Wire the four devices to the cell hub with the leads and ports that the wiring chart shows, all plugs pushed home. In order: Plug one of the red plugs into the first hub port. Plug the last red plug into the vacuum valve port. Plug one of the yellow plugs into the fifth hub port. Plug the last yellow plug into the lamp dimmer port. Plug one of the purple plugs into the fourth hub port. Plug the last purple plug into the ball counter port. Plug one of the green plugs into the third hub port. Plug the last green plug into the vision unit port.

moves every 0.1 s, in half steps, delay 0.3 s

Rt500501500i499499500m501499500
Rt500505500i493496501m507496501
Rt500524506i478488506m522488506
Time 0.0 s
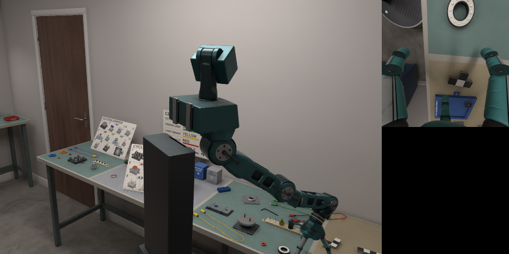C516 R638719532500600500586500551148t500416653i573542653m427542653e595637522

Rt500532507i478488505m522488505
Rt500532505i478488503m522488503
Rt500535499i478487501m522487501
Rt500535495i478488499m522488499
Rt500536490i479488497m521488497
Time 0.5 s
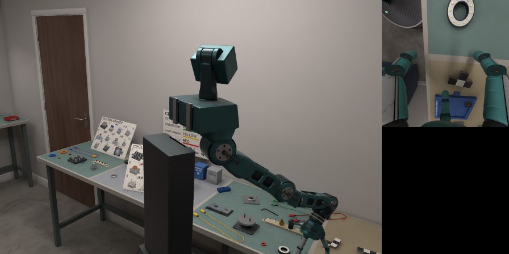C516 R638719532500600500586500551105t500441659i554531658m446531658e595637522

Rt500535483i484491496m516491496
Rt500533479i489493496m511493496
Rt500527481
Rt500521484
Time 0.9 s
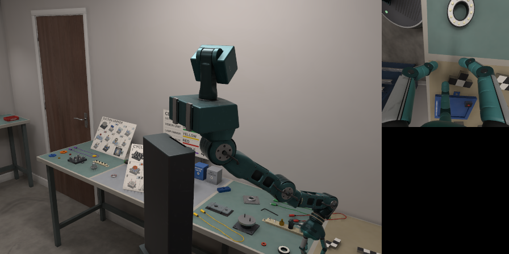C516 R638719532500600500586500551039t500484652i529517656m471517656e595637522

hold
Rt500506492
R501498503502498501500
R502496505507492503500t500501495
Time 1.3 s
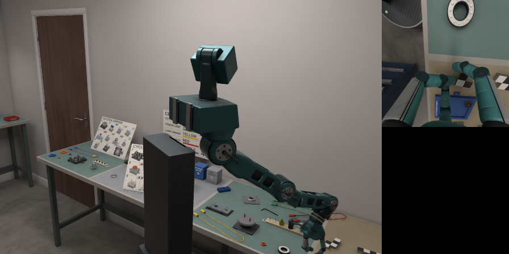C516 R638719532500600500586500551028t500519630i521512653m479512653e595637522

R505492508516484504500t500501495
R506486513524476505500
R505480519530466505500
R506476524535458505500
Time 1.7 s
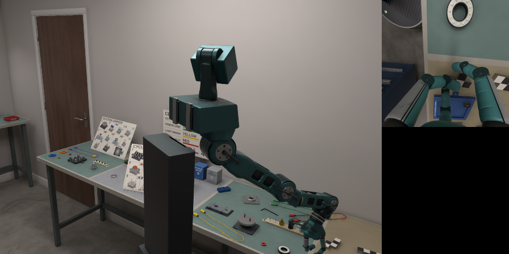C516 R639718533499600503584499554030t500522623i521512653m479512653e596636521

R503474525537454504500t500500501
R501474524536452501500
R498476523535450498500t500500502
R496476522534450496500
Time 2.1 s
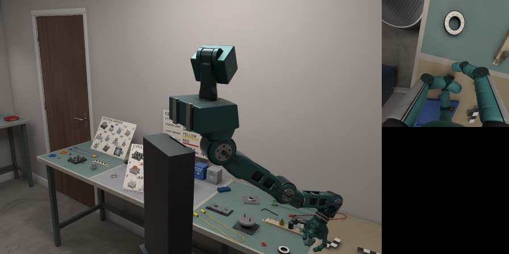C516 R640714538492597525568487572031t500523620i521512653m479512653e596637518

R494474521531448493500t500499502
R492474521530448490500t500499502
R490476520528446489500t500499502
R488476519527446487500t500500502
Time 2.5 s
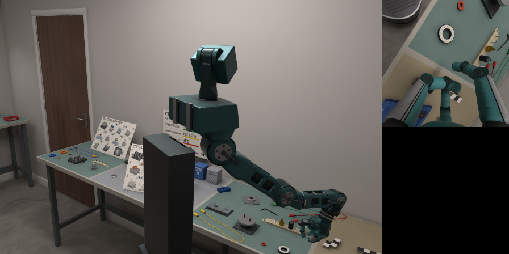C516 R639708543481588543538466586031t500523622i521512653m479512653e594640517

R488476519525446486500
R488478519521446485500
R489478517519446484500
R491478518518446481500
